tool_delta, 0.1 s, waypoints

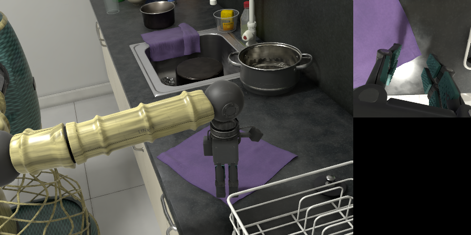R 50 715 799, 0 100 2, -8 2 -100, 50. Camera 1677, -5 54 84, 100 10 0

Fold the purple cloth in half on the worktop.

R503503501499501499500
